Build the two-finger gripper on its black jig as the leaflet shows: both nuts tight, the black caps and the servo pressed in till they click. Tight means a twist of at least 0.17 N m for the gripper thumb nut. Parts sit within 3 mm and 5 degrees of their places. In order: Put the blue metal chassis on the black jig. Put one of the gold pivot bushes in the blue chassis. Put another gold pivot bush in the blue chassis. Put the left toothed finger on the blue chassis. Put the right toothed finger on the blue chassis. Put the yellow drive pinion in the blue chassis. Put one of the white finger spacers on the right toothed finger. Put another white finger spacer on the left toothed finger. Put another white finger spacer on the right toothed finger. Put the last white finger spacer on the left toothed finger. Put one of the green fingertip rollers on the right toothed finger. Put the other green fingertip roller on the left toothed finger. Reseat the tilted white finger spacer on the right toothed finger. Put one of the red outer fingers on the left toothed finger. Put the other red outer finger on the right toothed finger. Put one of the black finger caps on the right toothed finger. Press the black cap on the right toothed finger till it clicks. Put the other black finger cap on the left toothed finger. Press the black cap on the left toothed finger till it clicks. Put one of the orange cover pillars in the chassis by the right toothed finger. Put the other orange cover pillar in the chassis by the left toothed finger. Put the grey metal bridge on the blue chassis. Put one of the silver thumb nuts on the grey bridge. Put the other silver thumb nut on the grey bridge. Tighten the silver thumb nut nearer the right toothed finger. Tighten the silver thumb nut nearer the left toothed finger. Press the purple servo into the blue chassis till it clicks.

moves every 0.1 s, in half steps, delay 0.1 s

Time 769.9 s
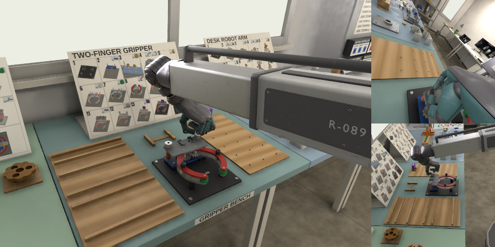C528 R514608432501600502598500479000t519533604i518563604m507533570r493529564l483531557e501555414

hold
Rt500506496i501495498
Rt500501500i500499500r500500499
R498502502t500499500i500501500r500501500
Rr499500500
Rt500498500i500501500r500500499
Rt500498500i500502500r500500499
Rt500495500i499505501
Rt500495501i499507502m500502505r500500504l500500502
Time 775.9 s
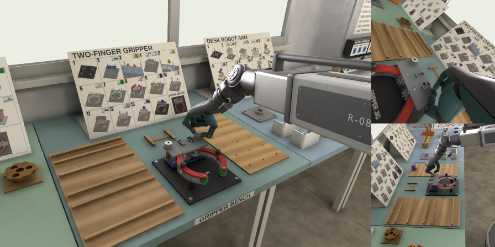C528 R515609432499600498424501565000t517533605i518562603m507532572r492528566l483530558e549554396

R499502496502594500500
R497504496502590500500
R498504498502592498500m500501499r500501498l501500500
R496504499500596498500
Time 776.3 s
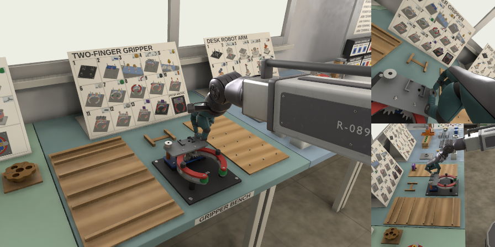C528 R515609432499600499486500599000t517533605i518563603m507532571r492528565l483531557e536554385

R496504501500602498500
R496504501500606498500
R496504501500608498500
R496504503500608498500
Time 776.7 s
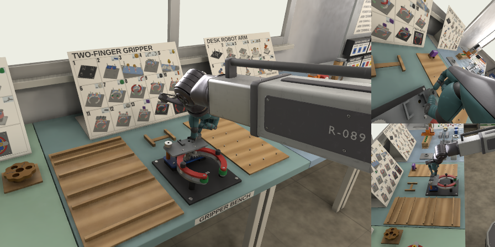C528 R515609432498600501561500579000t517533605i518563603m507533570r492529564l483531556e517555388

R496504503500608498500
R498502502498608498500
R498502502498608498500
R499502504498602498500
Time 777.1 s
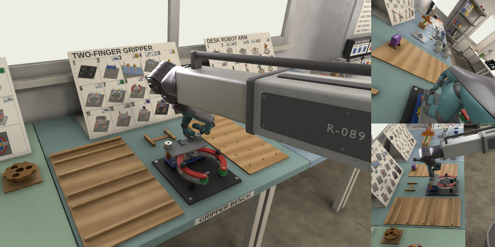C528 R515609432500600502600500508000t518533605i518562603m507533570r492529564l483531556e503555406

R499502504498566500500
R500502502498524500500
hold
hold
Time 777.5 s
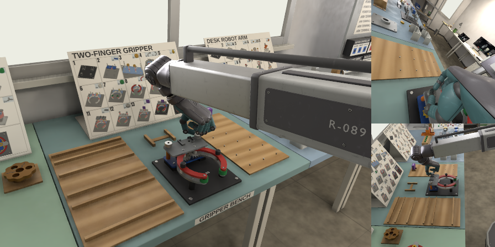C528 R514609432501600501598500479000t518533605i518562603m507533570r492529564l483531556e501555414

hold
Rt500508495i501493497
Rt500503498i500498499
R500500502t500499500i500501500r500500501
Rr500500501
Rt500499500i500501500r500500499
Rt500498500i500502500r500500499
Rt500497500i499503501
Rt500494501i499505501m500500504r500500503l500500502
Rt500496500m500502509r499499505l499500508
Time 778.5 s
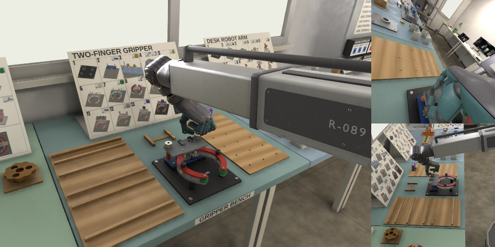C528 R514609432500600501598500479004t518530605i518565604m507533570r493529565l483531557e501555415

Rt500498499i500502501m500502511r499502509l499500506
R500500500500496500500i500501501m500500507r499502507l499501509
R500500500500458500500m499502507r500501504l500501506
R500502500500416500500m499502506r500501504l500501506
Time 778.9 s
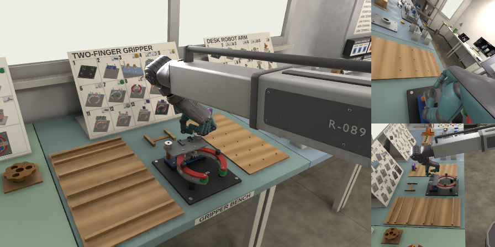C528 R514609432500600501599500485009t518527604i518569605m507534581r492530574l482531566e501555411

R502500498500398500500m500501503l500501502
R504498499500392500500m500501502l500501502
R504498499500392500500l500501502
R502500500502392500500
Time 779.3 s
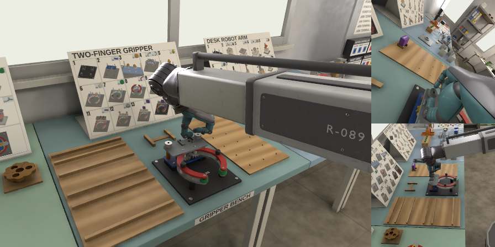C528 R515609432500600500581501558010t518527604i518569605m506536586r492531577l482532569e512555392

R502500500502392502500
R504500499500392502500
R504498501502396502500
R504498503503400504500
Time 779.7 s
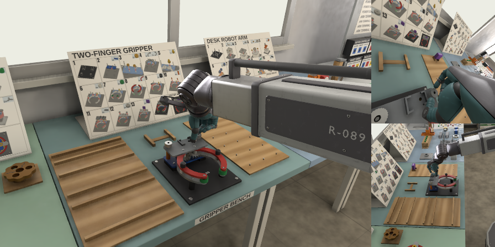C528 R515609432500600499512501599011t518527604i518569605m506536586r492531578l482532570e531554384

R504498503501404504500
R504498503501408504500
R505500505500408502500
R503500506500404502500
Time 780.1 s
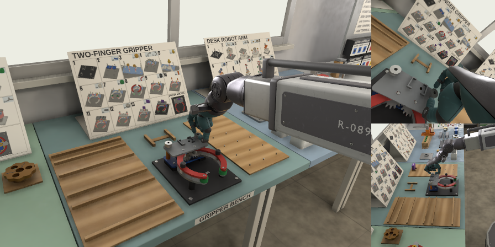C528 R515609432500600499443501582011t518527604i518569605m506536586r492531578l482532570e546554392

R501498506501400504500
R501498506499394504500
R501498506498392502500
R499498506498392502500
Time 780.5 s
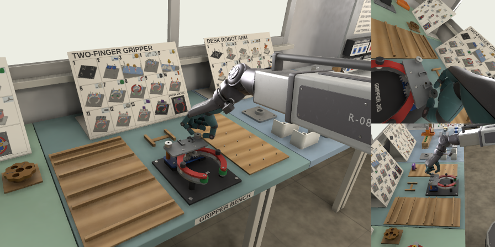C528 R515609432500600500402500518011t518527604i518569605m506536586r492531578l482532570e551555411

R499500504498392500500
R499500504498392500500
R499500504496392501500
R498500502496392499500
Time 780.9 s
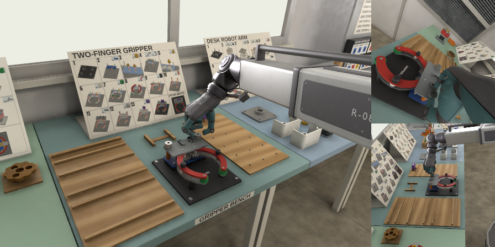C528 R515609433500600501420500440011t518527604i518569605m506536586r492531578l482532570e542556431

R498500502498406498500
R498500502498446498500
hold
hold
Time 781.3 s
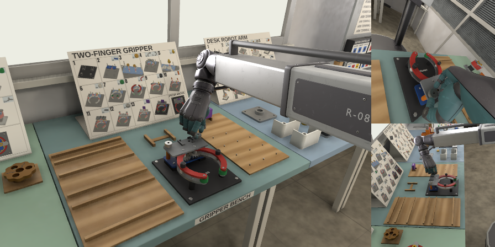C528 R515609433500600500463500407011t518527604i518569605m506536586r492531578l482532570e531556438

Rt500501500i500499500
Rt500504500i500496500
Rt500505500i501495499
Ri501495499
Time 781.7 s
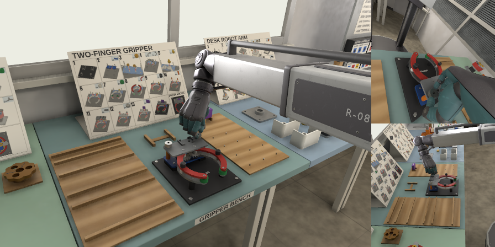C528 R515609433501600499463500407006t518530604i518566605m506536586r492531578l482532570e531556438

Ri500498500
Rt500501500i499500500
Rt500497500i500499500
Rt500501499i501495498m500500499r500500498l501500499
Rm500499496r500499497l501499497
R502500502500532500500t500503499i501495498m500498496r500499496l501499496
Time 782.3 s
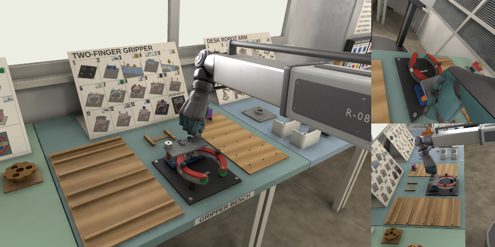C528 R515609433501600499463500407003t518531604i518564605m506536586r492531577l482532570e531556438

R504500501500576500500t500503499i500495498m500498496r500499496l501499496
R504502499500602502500m500499496r500499496
R504502499500608502500
R502502500500608500500r500500497l501500499
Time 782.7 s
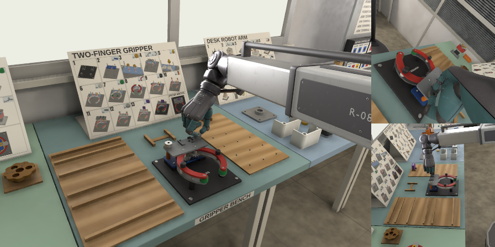C528 R515609433500600499417500444001t517532604i518562604m506534580r492530573l482531565e546555427

R502502500500608500500t501503498
R502502500502608502500t501504498i501496499m500499499
R502504498502608502500t501505497i501495498m500499498r500500497l501500499
R502504498502606500500t501506497i501493498m500499497l501500498
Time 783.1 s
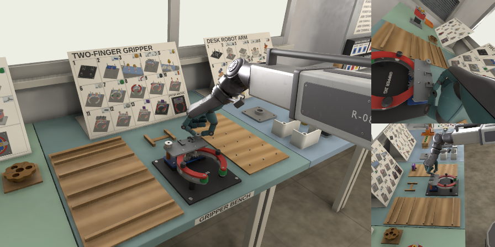C528 R515609432500600499403500522001t517532604i519562604m506534579r492530571l483531564e551555405

R502504498502604500500t501507496i501493497m500499496r500500496l501500498
R500502498502600500500
R499504496502594500500t501508496i502491497m500500497r499500496l501500498
R497504496500590500500t501509495m500500497r499500496l501500498
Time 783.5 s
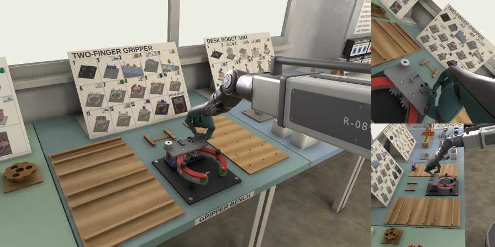C528 R515609432499600499447500585000t517533604i519563604m507533575r492529568l483531561e543554388

R498504498500592498500
R498504498502598498500i501490496m500500497r500500496l500500498
R498504498502604498500
R496504501500606498500
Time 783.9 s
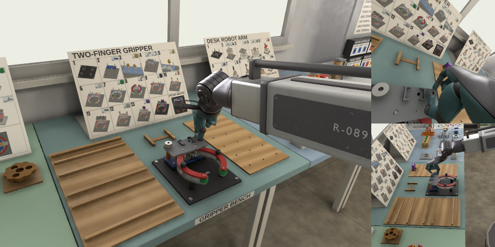C528 R515609432498600500516500599000t517533604i520563604m507533571r492529565l482531558e527554385

R496504501500608498500
R496504501500608498500
R498504500498608498500
R498504502498608498500
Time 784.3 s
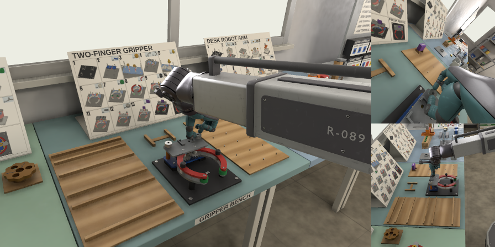C528 R515609432499600502583500555000t517533605i519562604m507533570r492529564l482531557e508555396

R498504502498608498500
R498504502498600500500
R498504502498562500500
hold
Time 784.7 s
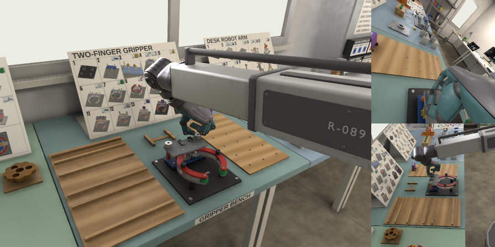C528 R515609432500600502599500483000t517533605i519562604m507533570r492529564l482531557e501555414

R498504500498504500500t502510494i500491497m500500499l501500500
hold
R498504500498500500500
hold
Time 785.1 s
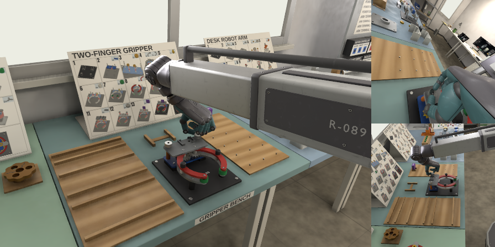C528 R515609432501600501598500479000t518533605i518562604m507533570r492529564l483531557e501556415

Rt501508496i501493498
R498502500t500503498i500498499
R498500500500492502500t500499500i500501500r500500501l500500501
R500500500500454502500r500500501l500500501
R500500500500414500500t500498500i500501500r500500499l501500500
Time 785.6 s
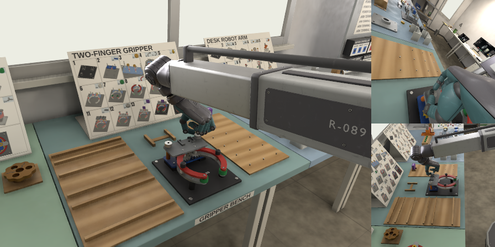C528 R514608432500600501599500486000t518532604i518563604m507533570r492529564l482531557e502555411

R502500498500396500500t500498500i500501500r500500499l500500499
R502502500500392500500t500496500i499503501
R502500500500392500500t500495501i499506501m500500504r500500503l500500504
R502500500502392500500t499496500i499506501m500501505r499500503l500501505
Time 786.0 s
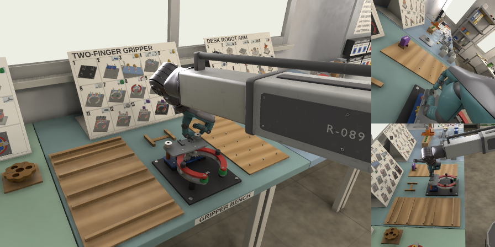C528 R515609432499600500580501560005t518529604i518566605m507533570r493529564l482531557e512555392

R504500499502392502500m500502511r499501509l500501509
R504500499502392502500t499500499i500501500m500502511l501500507
R504498501502396502500i500499500m500501507r500501504l500501507
R504498501500400502500m500501505r500501503l500500504
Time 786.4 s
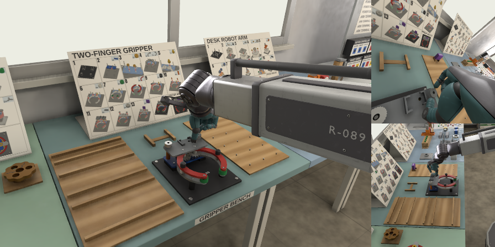C528 R515609432500600499510501599011t517526604i517570606m507534582r492530573l482531566e532554384

R504500503500404502500m500501503r500501503l500501503
R503498506501408504500r499501503l501501502
R503498506501408504500m499501502r499501502l501501502
R503500506501404504500
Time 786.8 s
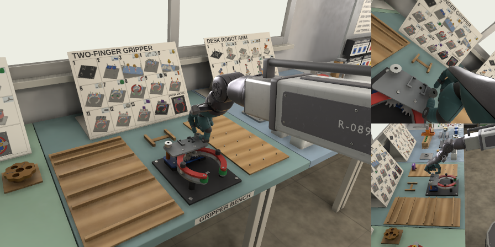C528 R515609432500600499442501581011t517527604i517569606m507535585r491531577l482532569e546554392

R501500506498398502500m500501501
R501498506498394502500
R501498506498392502500
R499500504498392502500
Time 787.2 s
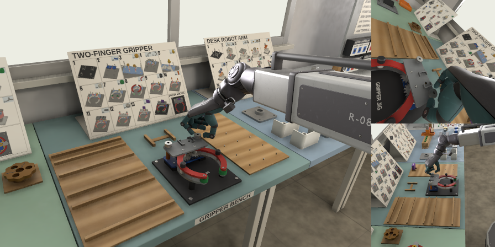C528 R515609432501600500401501516011t517527604i517569606m506536587r491532578l482532570e551555412

R499500504496392503500
R499498504496392501500
R498498502498392500500
R498500502498392500500
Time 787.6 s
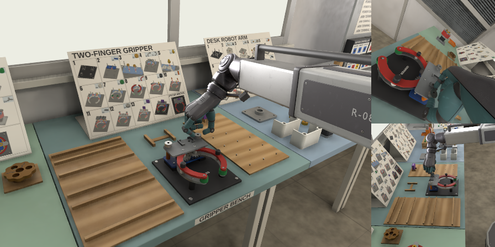C528 R515609433500600500421500439011t517527604i517569606m506536587r491532578l482532570e541555432

R498502502498408498500
R498500502498450498500
hold
hold
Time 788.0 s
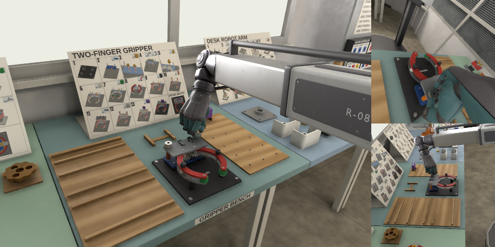C528 R515609433500600500463500407011t517527604i517569606m506536587r491532578l482532570e532556438

hold
Rt500503500i500497499
Rt501505500i501495499
Ri501495499
Rt500503500i501495500
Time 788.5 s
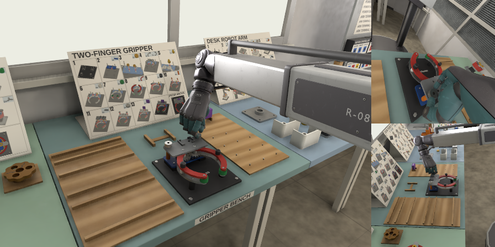C528 R515609433500600500463500407006t518530604i518566605m506536587r491532578l482532570e531556438

hold
Rt500501500i499500500
Rt500499499i500498499
R500502502t500501498i501495497m500499497r500499497l501500498
R500502502500516500500m500498496r500499496l501499497
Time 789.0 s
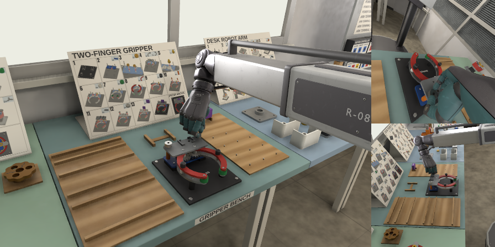C528 R515609433500600500463500407003t518532603i518563604m507536586r491532577l482532570e531556438

R500502502500558500500t500503499i501495498m500498496r500499496l501499496
R502502502500594500500t500504499i500495498m500498496r500499496l501499496
R502502500500608500500i501494498m500499496r500499496l502500497
R502504500500608502500t500505498i501493497m500499496r500499496l502500497
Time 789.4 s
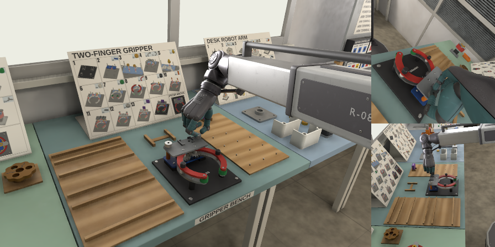C528 R515609433501600499416500445001t518532604i518562604m507534581r491530573l482531564e544555429

R502504500500608502500i501492496m500499496r500499496l501500497
R502504500500608500500t501506497m500499496r500499496l501500497
R502504500500608500500t501507496i502491496m500499496r500499496l501500497
R502504500502608500500t501508496i502490496m500499496r500499496
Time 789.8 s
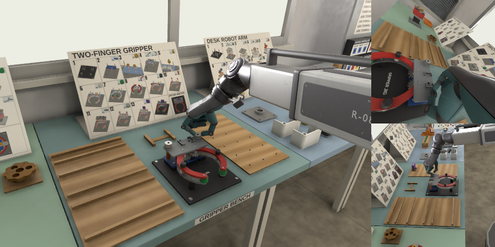C528 R515609432500600498403501524000t518533604i518562604m507533576r492529569l483531560e551555408

R502504498502604500500m500500496r500500496l501500498
R502504498502600500500
R500504498502596500500
R500506498502592500500m500500498r500500497l500500499
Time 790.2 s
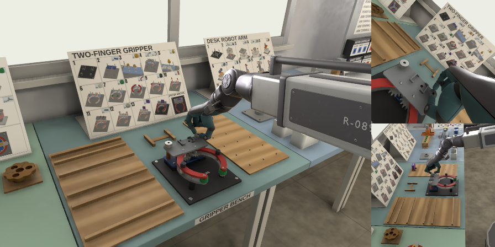C528 R515609432499600499448501585000t518533604i519562604m507532572r492529566l483531558e544554390

R497506496502592498500
R498504498500596498500
R498506498500600498500
R498506498502604498500
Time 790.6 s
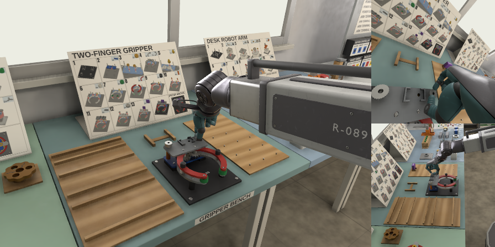C528 R515609432498600500518501598000t518533604i519562604m507532570r492529564l482531557e528554385

R498504500500608498500
R498504500500610498500
R498504500500608498500
R498504500498608498500
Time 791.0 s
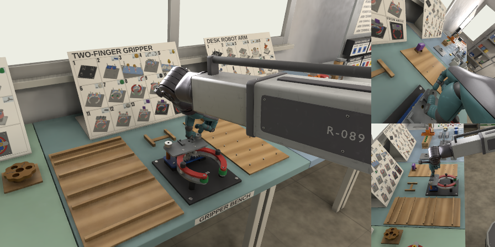C528 R515609432499600502585500553000t518533604i519562605m507532570r492529564l482531557e509555395

R498504500498608500500
R498504500498608500500
R498504500498578498500
R498504500496534499500
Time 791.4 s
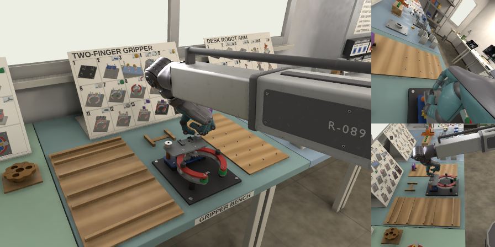C528 R515609432500600502599500483000t518533604i519562605m507532570r492529564l482531557e501555413

Rt500507496i501491496
hold
R498504500500500500500t500506497i501492496
R498502500t500503498i501496498
R498500498t501500500i501500500r500500499
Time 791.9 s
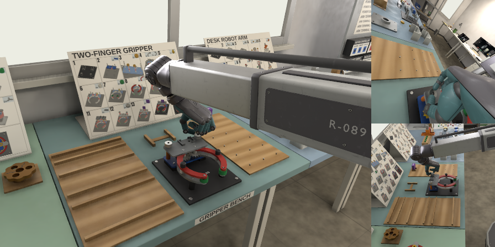C528 R515609432501600501598500479000t518533604i519562605m507532570r492529564l482531557e501556415

R500500498498472500500t500499500i500501500r500500501
R500500500498428500500r499500500
R502500500500400500500t499498500i499502500r500500499
R502500500502392500500t500498500r500500499
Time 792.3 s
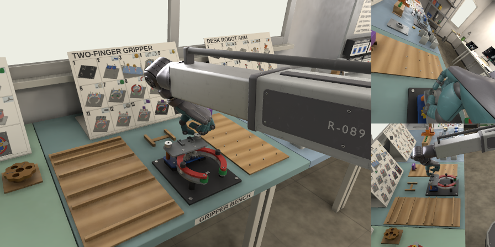C528 R514609432500600500599500515001t519532604i519563605m507532570r492528565l482531557e504555403

R502500498502392502500t500495500i499506501m500500502r500500501l500500502
R502500500500392502500m500501508r500500505l500500506
R504500499500392500500t499497500m500502509r499501509l500499507
R504500499502392502500m500502509l500501508
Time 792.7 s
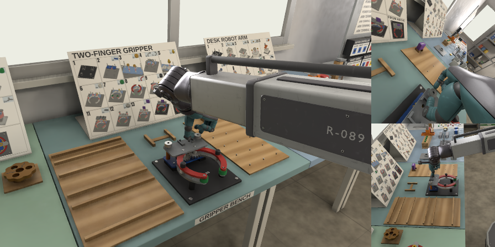C528 R514609432500600499556501583009t518527604i518569605m507533575r492528568l482530560e520555387

R504498501502394502500i499500500m499503508r500501504l500501504
R504498501502398502500m499502507r500501503l501501503
R504498503501404504500m500501503r500501503l500501502
R505498505501408504500m500501502l500501502
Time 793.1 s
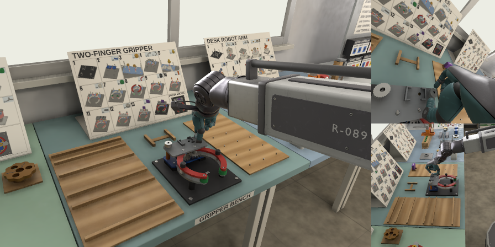C528 R515609431500600499480501598011t517526604i517569606m506536585r492530575l482531566e539554386

R503498506501408504500r500501502l500501502
R503500506500406502500l500501503
R503500506500400502500m500500501l500501503
R501498506499396504500
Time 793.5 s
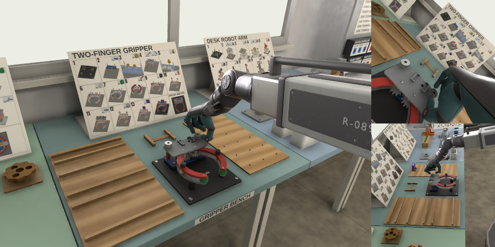C528 R515609432501600500420501561011t517526604i517569606m506536586r492531578l482532569e550554398

R499498506498392502500
R499500504498392502500
R501500504496392503500
R499498504496392501500
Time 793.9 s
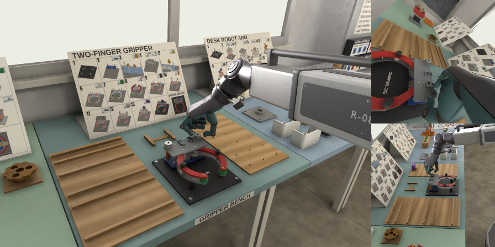C528 R515609432500600500401500484011t517526604i517569606m506536587r492531578l482532570e549555420

R499498504498392500500
R499500504498392500500
R498502502498396498500
R498500502498432498500
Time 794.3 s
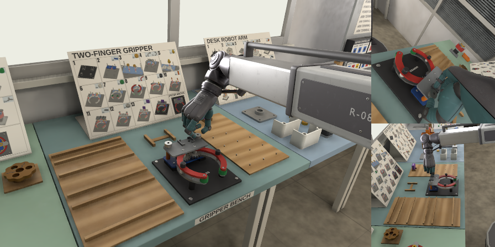C528 R515609433500600501445500417011t517526604i517569606m506536587r492531578l482532570e534556436

R500500502498476498500
hold
hold
Rt500501500i500498500
